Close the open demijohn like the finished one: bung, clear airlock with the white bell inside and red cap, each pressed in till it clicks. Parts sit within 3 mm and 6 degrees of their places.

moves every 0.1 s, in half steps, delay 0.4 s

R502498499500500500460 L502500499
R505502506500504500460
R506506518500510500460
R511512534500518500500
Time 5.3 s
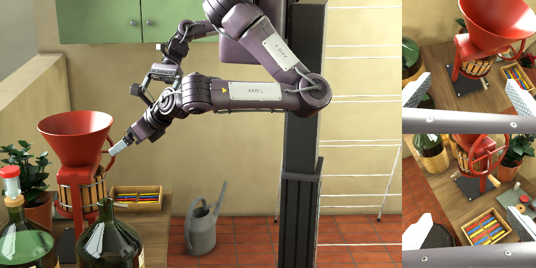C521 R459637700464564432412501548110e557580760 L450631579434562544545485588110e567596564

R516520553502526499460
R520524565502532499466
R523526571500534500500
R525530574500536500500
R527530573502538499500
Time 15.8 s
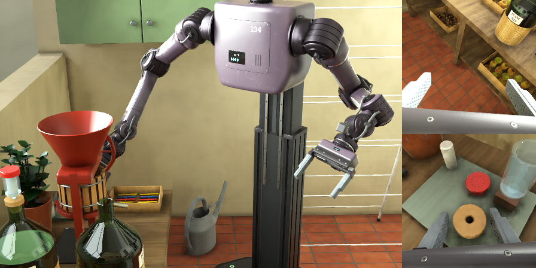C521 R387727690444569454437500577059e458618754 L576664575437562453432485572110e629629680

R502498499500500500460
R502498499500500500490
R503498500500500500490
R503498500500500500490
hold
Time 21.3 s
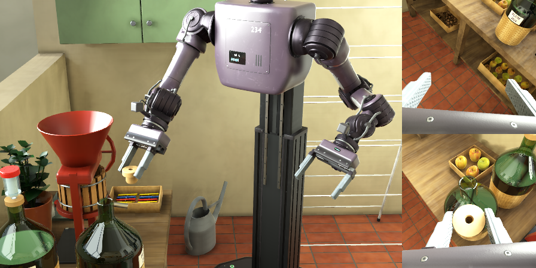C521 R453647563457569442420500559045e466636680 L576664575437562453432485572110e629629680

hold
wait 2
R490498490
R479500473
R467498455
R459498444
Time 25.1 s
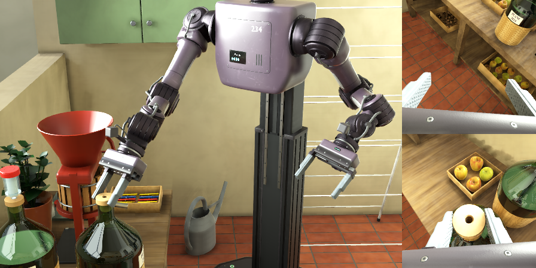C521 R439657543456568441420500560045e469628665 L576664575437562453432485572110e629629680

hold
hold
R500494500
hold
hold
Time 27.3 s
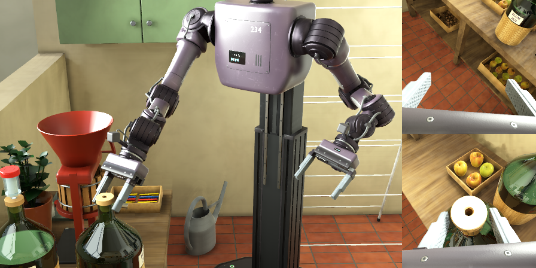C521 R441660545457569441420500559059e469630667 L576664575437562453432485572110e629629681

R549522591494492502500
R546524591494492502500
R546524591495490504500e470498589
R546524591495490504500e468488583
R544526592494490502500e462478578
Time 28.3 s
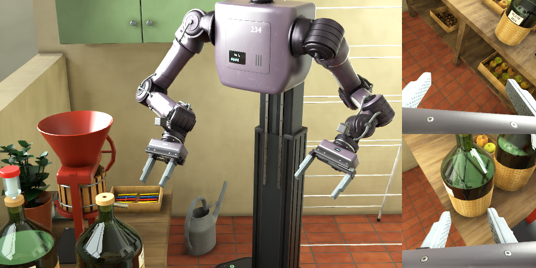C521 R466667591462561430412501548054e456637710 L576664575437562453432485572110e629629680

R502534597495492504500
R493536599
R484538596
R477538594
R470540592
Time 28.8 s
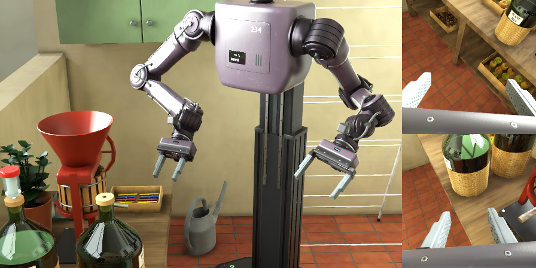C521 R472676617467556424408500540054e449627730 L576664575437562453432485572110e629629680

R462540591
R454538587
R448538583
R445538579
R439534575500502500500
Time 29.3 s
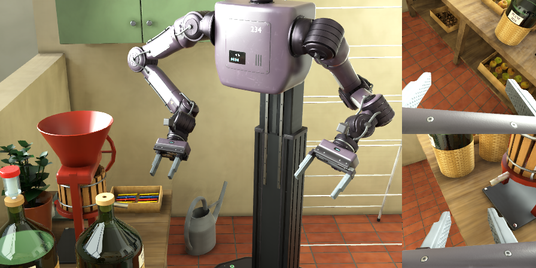C521 R466686644467555423408500539054e446613745 L576664575437562453432485572110e629629680

R434532574
R429528571
R422524566502504499500
R417520562502508499500
R412516556502514499500
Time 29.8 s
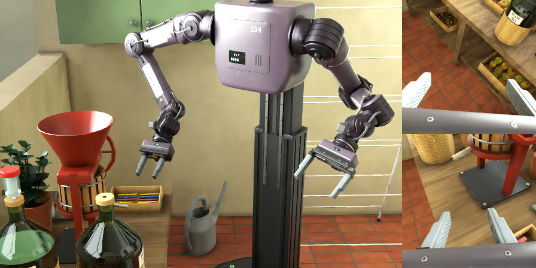C521 R450697666467555423408500540054e443600751 L576664575437562453432485572110e629629680

R407512553503522500500
R403508548501524502500
R401504542501524502500
R400500538502524499500
R397496534502524499500
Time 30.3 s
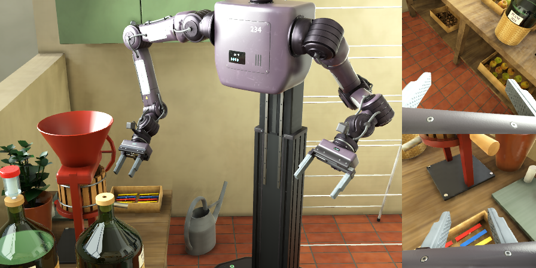C521 R427703683461556427412501547054e442593753 L576664575437562453432485572110e629629680

R396494533503524500500
R399494530501522502500
R404494529500522500500
R411494526502520499500
R435494520503514500500
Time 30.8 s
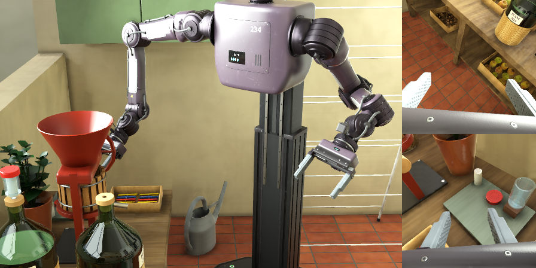C521 R398703694446557438425501566054e441591753 L576664575437562453432485572110e629629680

R459496512501510502500
R481496508500506500500
hold
hold
hold
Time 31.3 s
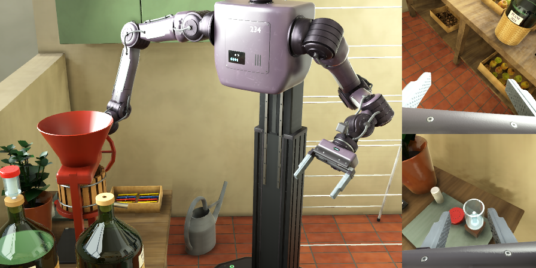C521 R375703701437558448437500578054e440592751 L576664575437562453432485572110e629629680

hold
hold
R503498498
R505498496
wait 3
R495510494
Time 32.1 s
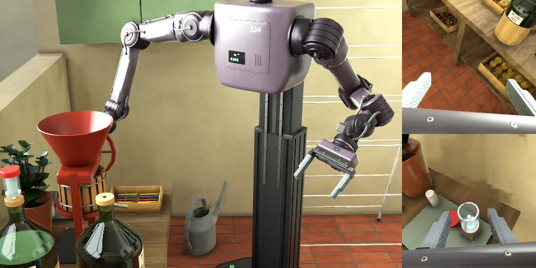C521 R373702702436558450438500579054e440592751 L576664575437562453432485572110e629629680

R487524487
R481540482
R475548481
R483544485e503552472
R493532491
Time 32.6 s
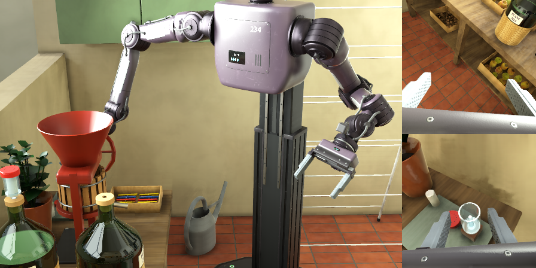C521 R373704700436558449438500579054e440593751 L576664575437562453432485572110e629629680

R498526497
R501524502
R503514500
hold
hold
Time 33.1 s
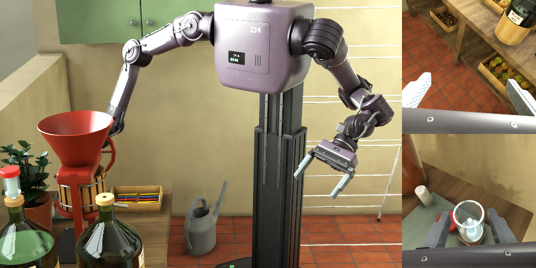C521 R368716696436558449438500579054e442607745 L576664575437562453432485572110e629629680

R503496500500500500460
R503498500500500500460
R501498502500500500460
hold
hold
hold
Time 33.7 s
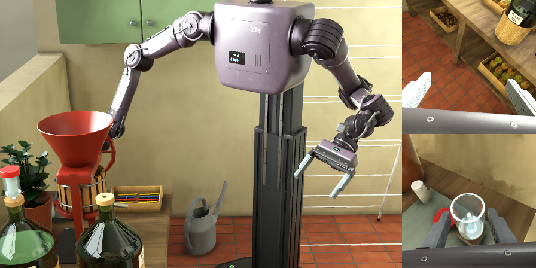C521 R368719696436558449438500579054e443611743 L576664575437562453432485572110e629629680

hold
R503498500501500502460
R503498500501500502490
R503498500500500500490
R503498500500500500490
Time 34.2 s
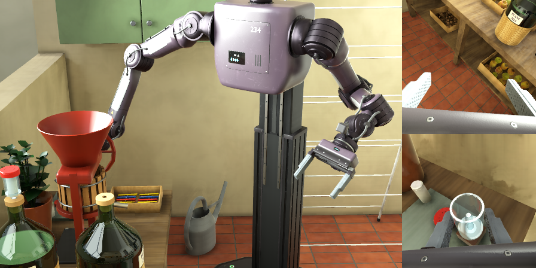C521 R368719696436558449438500579039e443611743 L576664575437562453432485572110e629629680

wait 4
R503482500
R503464500
R504444499
R513434497
R541438491498492501500
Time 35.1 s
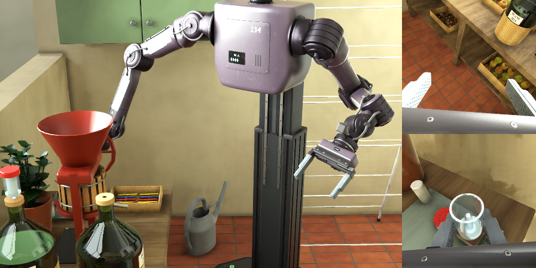C521 R368719696436558450438500579037e443611743 L576664575437562453432485572110e629629680

R573450483498484501500
R596474481498480501500
R606496480498478501500
R610504478498478501500
R608504476497478500500
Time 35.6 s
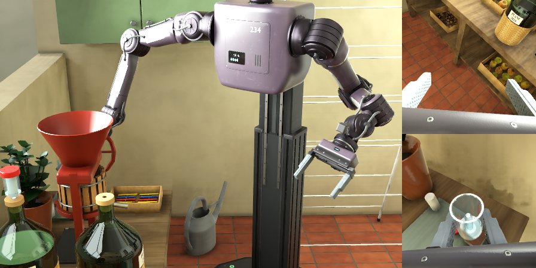C521 R372705696437558448437500577037e440596749 L576664575437562453432485572110e629629680

R608504476497478500500
R610504475498478501500
R608500469498478501500
R606494463498478501500
R604490457498476501500
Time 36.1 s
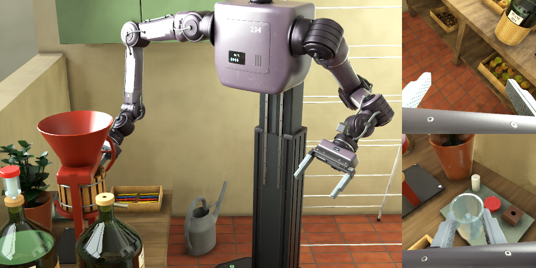C521 R400703690448557436423500564037e441591752 L576664575437562453432485572110e629629680

R600486453500478500500
R594480445499486498500
R587476440
R581472434498498501500
R576470431
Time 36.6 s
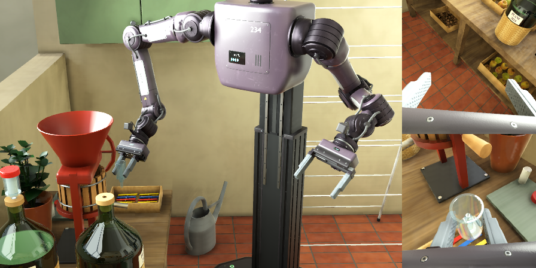C521 R429702680462556426411500546037e442594753 L576664575437562453432485572110e629629680

R567466427
R562462424e505540481
R557460420499498498500
R552456417
R546456416
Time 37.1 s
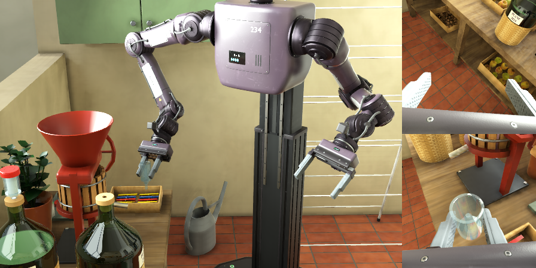C521 R452696663467555424408500540037e443601752 L576664575437562453432485572110e629629680

R540454411
R532452411
R524450410
R513450409498502501500
R505450409500506500500
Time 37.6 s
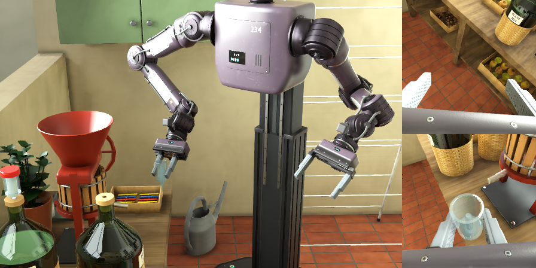C521 R467685641467555423408500539037e446613745 L576664575437562453432485572110e629629680

R495448410500508500500
R487448411500510500500
R480448412502510499500
R472448415502510499500
R464448419500510500500
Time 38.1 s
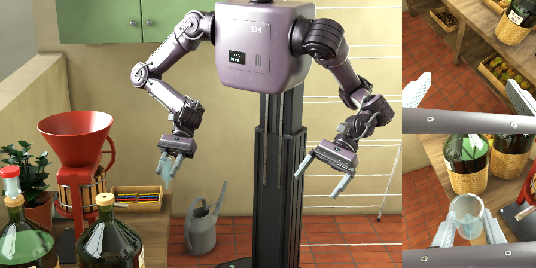C521 R472672615466555424409500541037e450628730 L576664575437562453432485572110e629629680

R460448420500510500500
R457448419499510498500
R456450420499510498500e532514427
R455450423500510500500e533506421
R455450423502510499500
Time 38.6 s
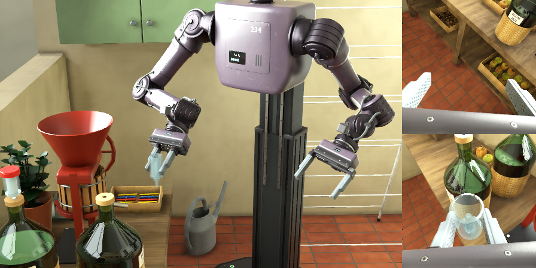C521 R466658590459556428413500550037e453635710 L576664575437562453432485572110e629629680

R454450422500508500500
R454450422500508500500
R454450422500510500500
R457454425500510500500
R464476437500508500500
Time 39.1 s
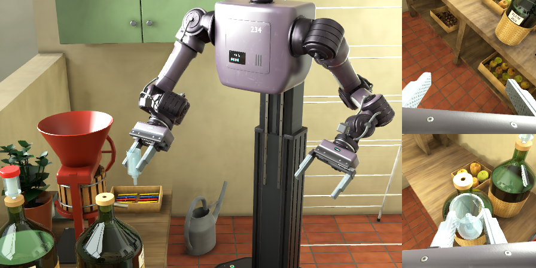C521 R453644567452557433419500558037e461637688 L576664575437562453432485572110e629629680

R472500454498506501500e520474454
R482520476
R491528495
R495522504
hold
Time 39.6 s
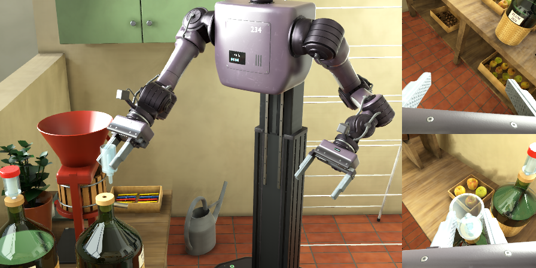C521 R441634546447558438424500565037e465627666 L576664575437562453432485572110e629629681

hold
hold
hold
hold
R498498507
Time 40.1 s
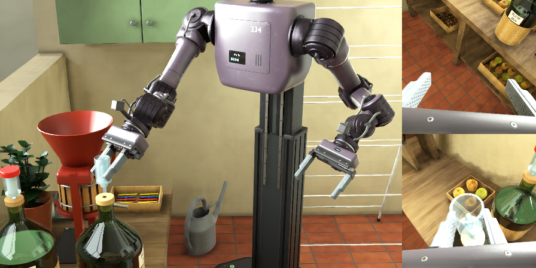C521 R439639542446557439425500566037e467626664 L576664575437562453432485572110e629629681

hold
hold
hold
hold
R500502503
R501506504
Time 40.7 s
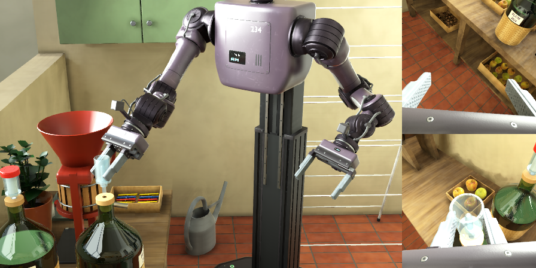C521 R439639543446557439425500566037e467626665 L576664575437562453432485572110e629629681

R501508504
R500508503
R500508503
R500508503
R500508503
R500508503
R500508503
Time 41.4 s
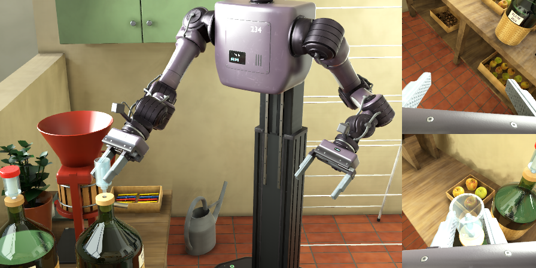C521 R439641543446557439425500566037e467627665 L576664575437562453432485572110e629629681

R500508503
R501508504
R501508504
R500508503
R500510503
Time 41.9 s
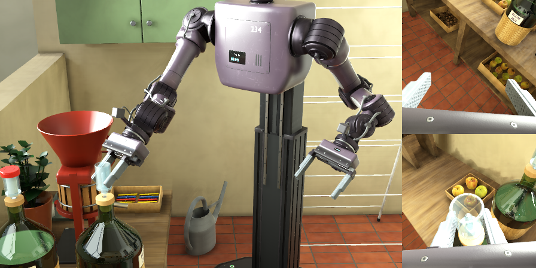C521 R439644543446557439425500566037e467627665 L576664575437562453432485572110e629629681

R500510503
R500514503
R500518503
R500522503
R500528503503500498500
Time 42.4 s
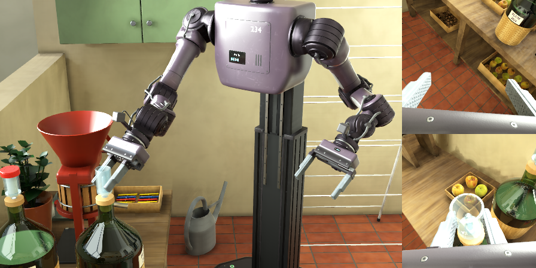C521 R439646543446557438425500566037e468628666 L576664575437562453432485572110e629629681

R500532503
R500534503
R500538503
hold
hold
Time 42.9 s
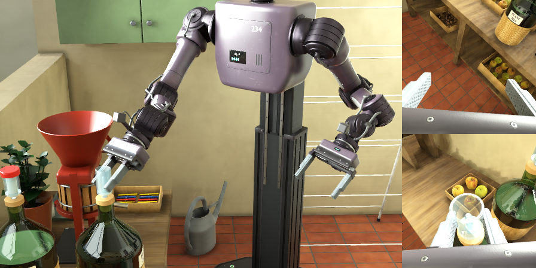C521 R439646543445556438425500566037e468628666 L576664575437562453432485572110e629629680

R500540503503500498517
hold
hold
hold
R500542503
hold
